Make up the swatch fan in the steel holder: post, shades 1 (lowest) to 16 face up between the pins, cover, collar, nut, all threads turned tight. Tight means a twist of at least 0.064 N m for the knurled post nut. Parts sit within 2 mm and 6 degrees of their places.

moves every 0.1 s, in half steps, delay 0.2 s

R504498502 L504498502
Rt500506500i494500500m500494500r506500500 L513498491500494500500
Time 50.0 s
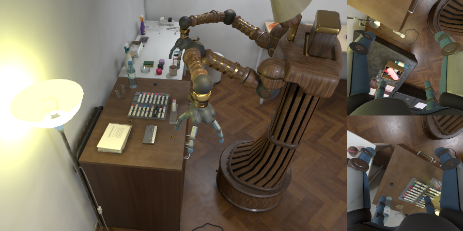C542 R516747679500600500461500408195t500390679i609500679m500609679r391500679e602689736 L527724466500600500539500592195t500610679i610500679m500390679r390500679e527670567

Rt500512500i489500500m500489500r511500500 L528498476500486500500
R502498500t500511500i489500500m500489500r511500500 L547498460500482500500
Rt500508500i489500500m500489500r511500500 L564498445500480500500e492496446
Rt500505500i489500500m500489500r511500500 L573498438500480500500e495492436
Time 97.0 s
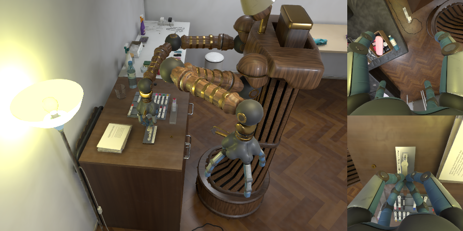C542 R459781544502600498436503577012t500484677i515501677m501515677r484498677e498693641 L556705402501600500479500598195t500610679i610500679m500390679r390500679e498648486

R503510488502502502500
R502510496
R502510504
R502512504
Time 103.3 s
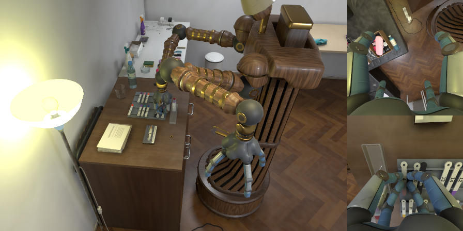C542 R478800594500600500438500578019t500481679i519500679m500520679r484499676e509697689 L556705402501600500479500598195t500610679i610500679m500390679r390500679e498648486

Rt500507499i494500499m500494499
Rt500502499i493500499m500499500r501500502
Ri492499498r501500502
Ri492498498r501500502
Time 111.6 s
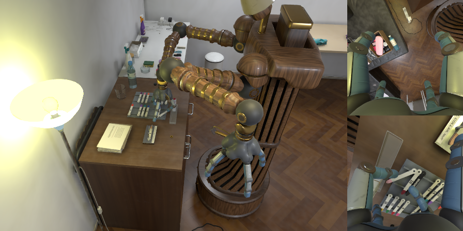C542 R478794593498600496407500536042t500464667i643500661m500526663r360500662e510695691 L556705402501600500479500598195t500610679i610500679m500390679r390500679e498648486

Rt500504499m500496500
Rt500504500m500497500
Rt500504500
Rt500506500
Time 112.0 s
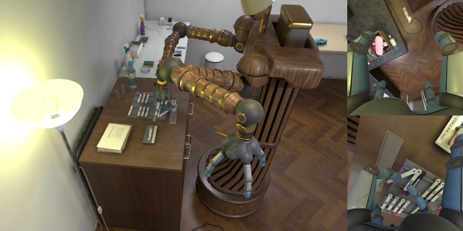C542 R478794593498600496407500536025t500474663i643500661m500519663r360500662e510695691 L556705402501600500479500598195t500610679i610500679m500390679r390500679e498648486

Rt500506500
Rt500501499m500498499
Rt500502498i501500499m500495497r497500497
Rt500502500i504500496m501500500
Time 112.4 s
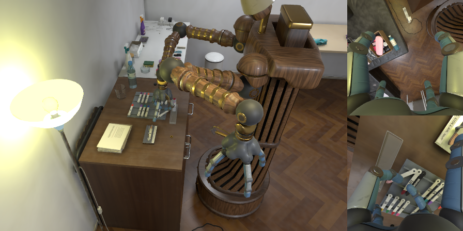C542 R478794593498600496407500536019t500480663i643500661m500519663r360500662e510695691 L556705402501600500479500598195t500610679i610500679m500390679r390500679e498648486

Rm500501501r497500498
Rr497500497
Ri503500497r495500496
Rm500501500r495500495
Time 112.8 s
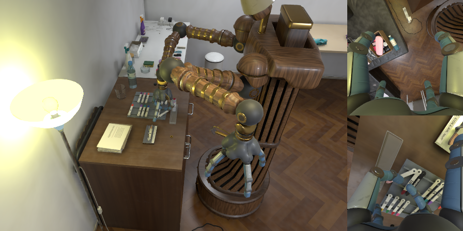C542 R478794593498600496407500536016t500482663i642500661m500517663r359500662e510695691 L556705402501600500479500598195t500610679i610500679m500390679r390500679e498648486

hold
R502514500i503500497
R504538500
R504544500498500500500i503500497
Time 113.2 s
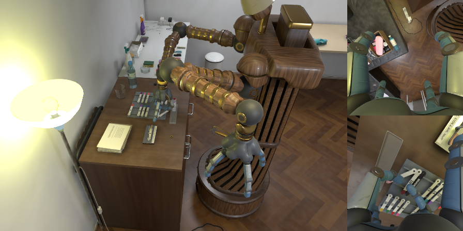C542 R478795592498600496407500536017t500482663i641500662m500518663r355500658e510695691 L556705402501600500479500598195t500610679i610500679m500390679r390500679e498648486

R502530500i503500497e497520492
R502518502i503500497
R502510502500500500500i503500497
R502504502
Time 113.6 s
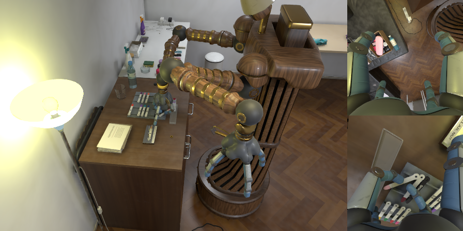C542 R479803592498600496407500536017t500482663i638500664m500518663r354500657e510700690 L556705402501600500479500598195t500610679i610500679m500390679r390500679e498648486

R502502502i505500496
hold
R502500502i506500495
Ri505500496
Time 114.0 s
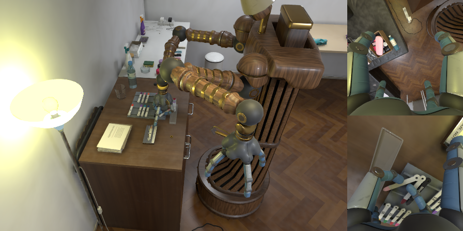C542 R479804592499600496407500536016t500482663i639500664m500518662r354500657e509701690 L556705402501600500479500598195t500610679i610500679m500390679r390500679e498648486

Ri505500496
Rt500501500m500501501
Rt500505500m500496501
Rt500505500
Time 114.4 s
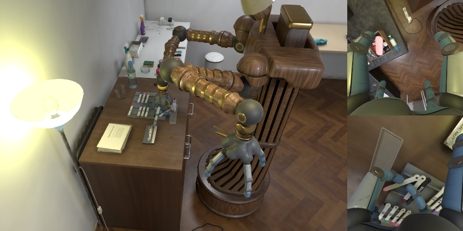C542 R479804592499600496407500536016t500482663i645500659m500518662r354500657e510701690 L556705402501600500479500598195t500610679i610500679m500390679r390500679e498648486

Rt500505500m500496501
Rt500505500m500498500
Rt500505500m500500499
Rt500504500
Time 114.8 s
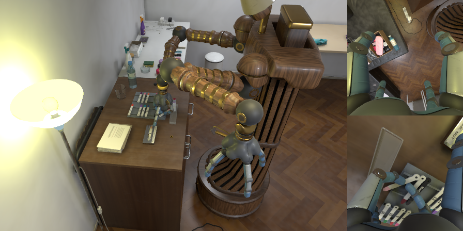C542 R479804592499600496407500536006t500488662i644500659m500514663r354500657e510701690 L556705402501600500479500598195t500610679i610500679m500390679r390500679e498648486

Rt500499500m500497499
Rt500500499i498500501m500494497r504500503
Ri495500504r506500505
Ri495500504r506500505
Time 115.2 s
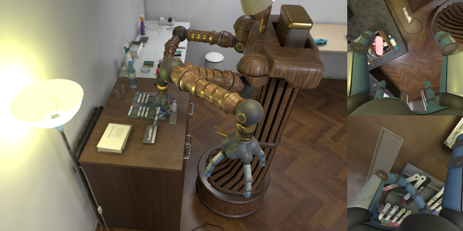C542 R479804592499600496407500536002t500492662i644500660m500513663r355500658e510701690 L556705402501600500479500598195t500610679i610500679m500390679r390500679e498648486

Ri498500502m500498499r506500505
Rt500501501i510500492m500500502r494500496
Rt500502501m500498502
Rt500502501m500497501
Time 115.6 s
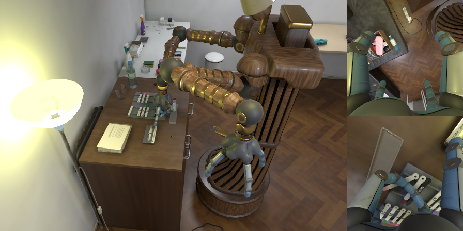C542 R479804592499600496407500536000t500492662i636500666m500510661r361500663e510701690 L556705402501600500479500598195t500610679i610500679m500390679r390500679e498648486

Rt500499500m500499500
R502498502t500502498i498500501m500496497r501500501
Rt500503498i494500505r504500504
Ri492500506r506500505
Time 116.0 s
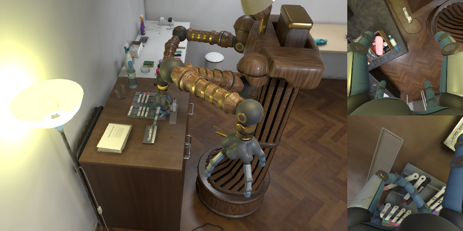C542 R479804592499600496407500536000t500492663i646500658m500509663r355500659e510701690 L556705402501600500479500598195t500610679i610500679m500390679r390500679e498648486

Ri492500506r506500505
Ri492500506r506500504
Ri492500505r505500503
Rt500502499i493500505m500497498r504500503
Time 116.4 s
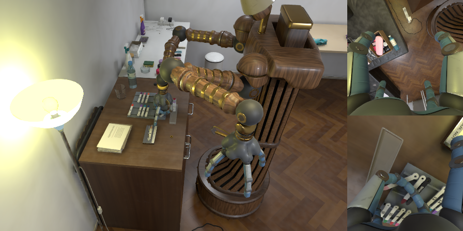C542 R479804592499600496407500536000t500493663i636500665m500509662r362500664e510701690 L556705402501600500479500598195t500610679i610500679m500390679r390500679e498648486

R502492502i496500502r505500503
R502484502i499500501
R502476502t500498499i504500498m500500499r500500499
R502470500t500492500i511500493m500506500r490500493
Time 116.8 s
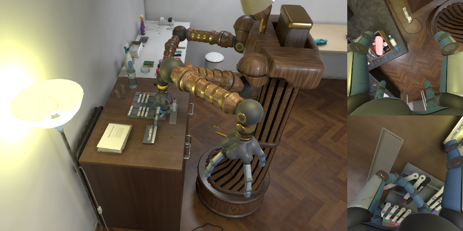C542 R479803592499600496407500536000t500493663i629500670m500509663r368500669e510700690 L556705402501600500479500598195t500610679i610500679m500390679r390500679e498648486

R499468492500496500500t500488500i514500489m500510500r485500489
R497472484500492500500i512500490m500510501r488500491
R499484488i507500494m500506501
R502494496
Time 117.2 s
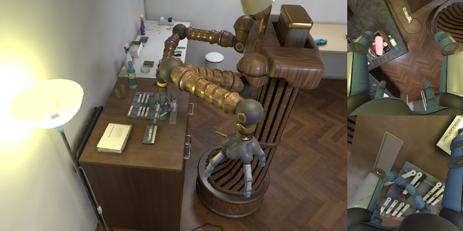C542 R478797591499600496406500534013t500483663i641500662m500516662r358500661e510698690 L556705402501600500479500598195t500610679i610500679m500390679r390500679e498648486

Rr499500499
hold
hold
hold
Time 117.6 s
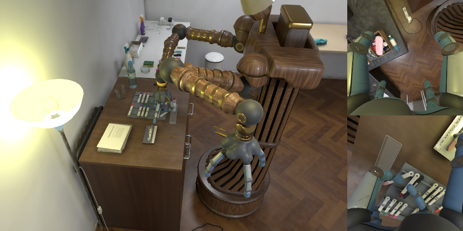C542 R478795590499600496406500533019t500481663i646500658m500519663r354500658e509697689 L556705402501600500479500598195t500610679i610500679m500390679r390500679e498648486

hold
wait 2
R504516504t500501500m500498499e498504494
R506534504t500503498i495500504m500496497r505500504
R506534504t500501499i499500500m500499499r501500500
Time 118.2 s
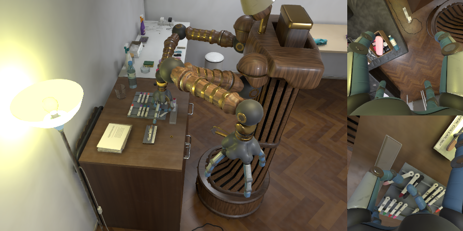C542 R478796590499600496406500533019t500481663i646500658m500519663r354500657e509697689 L556705402501600500479500598195t500610679i610500679m500390679r390500679e498648486

R504524502t500502499i497500503m500497498r503500503
R502516502i495500504r506500505
R502510502i492500506r508500506
R506504500t500499501i504500497m500501502r496500496
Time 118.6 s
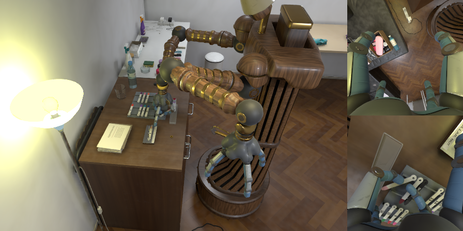C542 R479803590499600496406500533014t500483661i644500660m500516661r356500660e509700688 L556705402501600500479500598195t500610679i610500679m500390679r390500679e498648486

R508500499t500500501i506500495m500500501r494500495
R508500499t500501500i498500501m500499500r501500501
R510502499t500500501i502500498m500501501r497500497
R510502499i503500497
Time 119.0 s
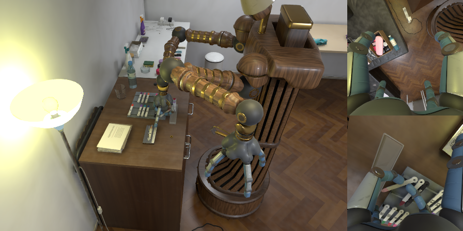C542 R479804590499600496406500533013t500483662i643500661m500516662r357500660e509701688 L556705402501600500479500598195t500610679i610500679m500390679r390500679e498648486

R508502499i510500491m500502502r495500496
R506502500m500502502
Rm500503503
Ri505500496
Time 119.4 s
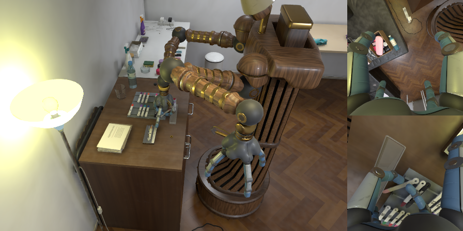C542 R481804589499600496406500533013t500483663i641500662m500515661r354500657e509702688 L556705402501600500479500598195t500610679i610500679m500390679r390500679e498648486

Ri505500496m500504504
Ri503500497
hold
Rm500505504
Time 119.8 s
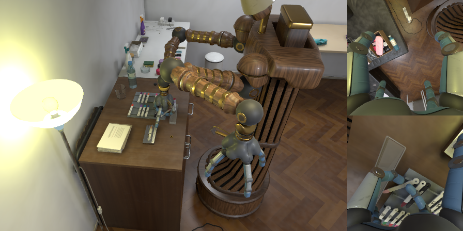C542 R481804589499600496406500533013t500483663i646500657m500516661r354500657e509702688 L556705402501600500479500598195t500610679i610500679m500390679r390500679e498648486

Rm500505505
hold
Rm500506505
R502498502
R502492502m501506505
R502482502m501506505e498488496
